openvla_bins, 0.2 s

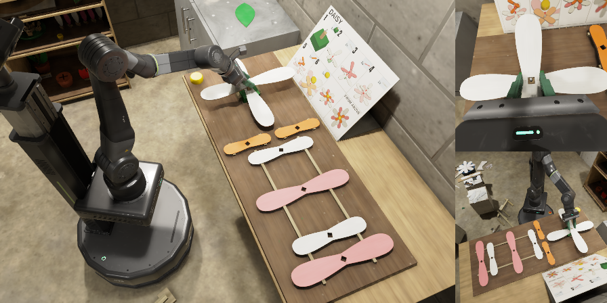R 81 -269 1345, 63 21 75, 36 77 -52, 35. Base. Camera 1873, 1 -56 -83

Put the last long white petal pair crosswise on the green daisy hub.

128 130 131 128 128 128 0 128 128 128
